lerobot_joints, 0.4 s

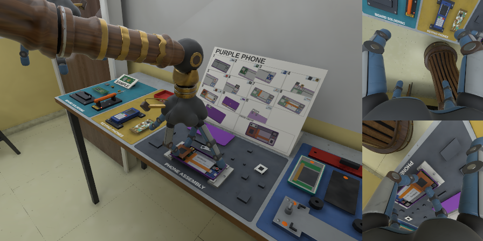R joints -81 53 121 103 -45 -75 -16, 494 -132 44, 0 0 -100, 92 -39 0, 33, tips 0 -29 179, 137 0 165, 0 24 179, -139 0 164. L joints 72 38 -89 123 43 -116 168, 523 267 269, 0 0 -100, 61 -79 0, 195, tips 0 110 179, 110 0 179, 0 -110 179, -110 0 179. Torso joints 577. Camera -20 -267 469, 82 23 -53, 29 -96 3
{"right_j1.pos": -80.9, "right_j2.pos": 52.6, "right_j3.pos": 121.0, "right_j4.pos": 103.1, "right_j5.pos": -44.8, "right_j6.pos": -74.7, "right_j7.pos": -16.1, "right_grip.pos": 17, "right_thumb_x.pos": 0.0, "right_thumb_y.pos": -29.1, "right_thumb_z.pos": 178.7, "right_index_x.pos": 137.3, "right_index_y.pos": 0.0, "right_index_z.pos": 165.0, "right_middle_x.pos": -0.1, "right_middle_y.pos": 23.9, "right_middle_z.pos": 178.6, "right_ring_x.pos": -138.5, "right_ring_y.pos": 0.0, "right_ring_z.pos": 163.8, "left_j1.pos": 71.7, "left_j2.pos": 38.2, "left_j3.pos": -89.5, "left_j4.pos": 123.2, "left_j5.pos": 43.4, "left_j6.pos": -115.6, "left_j7.pos": 167.8, "left_grip.pos": 100, "left_thumb_x.pos": 0.0, "left_thumb_y.pos": 109.7, "left_thumb_z.pos": 178.8, "left_index_x.pos": 109.8, "left_index_y.pos": 0.0, "left_index_z.pos": 178.8, "left_middle_x.pos": 0.0, "left_middle_y.pos": -109.8, "left_middle_z.pos": 178.8, "left_ring_x.pos": -109.8, "left_ring_y.pos": 0.0, "left_ring_z.pos": 178.8, "t1.pos": 577.0}

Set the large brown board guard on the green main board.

{"right_j1.pos": -79.9, "right_j2.pos": 52.2, "right_j3.pos": 120.8, "right_j4.pos": 101.9, "right_j5.pos": -44.5, "right_j6.pos": -74.6, "right_j7.pos": -15.8, "right_grip.pos": 16, "right_thumb_x.pos": 0.0, "right_thumb_y.pos": -29.1, "right_thumb_z.pos": 178.4, "right_index_x.pos": 142.5, "right_index_y.pos": 0.0, "right_index_z.pos": 160.6, "right_middle_x.pos": -0.1, "right_middle_y.pos": 22.8, "right_middle_z.pos": 178.2, "right_ring_x.pos": -138.0, "right_ring_y.pos": 0.0, "right_ring_z.pos": 163.3, "left_j1.pos": 71.7, "left_j2.pos": 38.2, "left_j3.pos": -89.5, "left_j4.pos": 123.1, "left_j5.pos": 43.4, "left_j6.pos": -115.6, "left_j7.pos": 167.8, "left_grip.pos": 100, "left_thumb_x.pos": 0.0, "left_thumb_y.pos": 109.7, "left_thumb_z.pos": 178.8, "left_index_x.pos": 109.8, "left_index_y.pos": 0.0, "left_index_z.pos": 178.8, "left_middle_x.pos": 0.0, "left_middle_y.pos": -109.8, "left_middle_z.pos": 178.8, "left_ring_x.pos": -109.8, "left_ring_y.pos": 0.0, "left_ring_z.pos": 178.8, "t1.pos": 577.0}
